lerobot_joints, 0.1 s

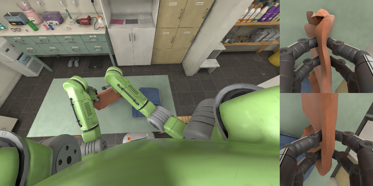R joints -39 -16 73 56 32 -116 58, 481 83 253, 32 10 -94, 90 29 34, 4, tips 19 -6 146, 18 14 145, -18 9 147, -18 -10 146. L joints 6 -36 66 93 123 140 -44, 430 248 255, 24 7 -97, 93 29 25, 3, tips 17 4 146, 18 -15 146, -18 -12 146, -18 7 147. Torso joints 840. Base. Head -12 63. Camera 94 -12 866, 44 -9 -89, -20 -98 0
{"right_j1.pos": -38.6, "right_j2.pos": -16.5, "right_j3.pos": 73.4, "right_j4.pos": 56.1, "right_j5.pos": 31.7, "right_j6.pos": -116.0, "right_j7.pos": 57.8, "right_grip.pos": 3, "right_thumb_x.pos": 19.0, "right_thumb_y.pos": -5.9, "right_thumb_z.pos": 146.0, "right_index_x.pos": 18.4, "right_index_y.pos": 13.6, "right_index_z.pos": 145.3, "right_middle_x.pos": -18.4, "right_middle_y.pos": 9.3, "right_middle_z.pos": 147.1, "right_ring_x.pos": -18.4, "right_ring_y.pos": -9.8, "right_ring_z.pos": 145.9, "left_j1.pos": 6.2, "left_j2.pos": -36.2, "left_j3.pos": 66.0, "left_j4.pos": 93.3, "left_j5.pos": 123.1, "left_j6.pos": 140.2, "left_j7.pos": -44.3, "left_grip.pos": 3, "left_thumb_x.pos": 17.4, "left_thumb_y.pos": 4.0, "left_thumb_z.pos": 146.0, "left_index_x.pos": 18.4, "left_index_y.pos": -15.4, "left_index_z.pos": 145.6, "left_middle_x.pos": -18.4, "left_middle_y.pos": -12.3, "left_middle_z.pos": 146.0, "left_ring_x.pos": -18.4, "left_ring_y.pos": 7.0, "left_ring_z.pos": 146.6, "t1.pos": 839.8, "forward.pos": 0.0, "left.pos": 0.0, "turn_left.pos": 0.0, "pan.pos": -11.6, "tilt.pos": 62.9}

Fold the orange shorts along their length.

{"right_j1.pos": -35.6, "right_j2.pos": -13.6, "right_j3.pos": 72.1, "right_j4.pos": 54.7, "right_j5.pos": 35.8, "right_j6.pos": -116.1, "right_j7.pos": 47.4, "right_grip.pos": 0, "right_thumb_x.pos": 18.4, "right_thumb_y.pos": 21.7, "right_thumb_z.pos": 128.3, "right_index_x.pos": 18.4, "right_index_y.pos": -22.6, "right_index_z.pos": 123.1, "right_middle_x.pos": -18.4, "right_middle_y.pos": -32.9, "right_middle_z.pos": 117.0, "right_ring_x.pos": -18.4, "right_ring_y.pos": 27.7, "right_ring_z.pos": 120.4, "left_j1.pos": 3.7, "left_j2.pos": -37.1, "left_j3.pos": 70.3, "left_j4.pos": 88.9, "left_j5.pos": 115.5, "left_j6.pos": 148.0, "left_j7.pos": -39.9, "left_grip.pos": 0, "left_thumb_x.pos": 18.1, "left_thumb_y.pos": -23.0, "left_thumb_z.pos": 128.3, "left_index_x.pos": 18.4, "left_index_y.pos": 23.5, "left_index_z.pos": 122.1, "left_middle_x.pos": -18.4, "left_middle_y.pos": 27.8, "left_middle_z.pos": 119.6, "left_ring_x.pos": -18.4, "left_ring_y.pos": -31.6, "left_ring_z.pos": 118.1, "t1.pos": 839.9, "forward.pos": 0.0, "left.pos": 0.1, "turn_left.pos": 0.0, "pan.pos": -11.6, "tilt.pos": 62.9}
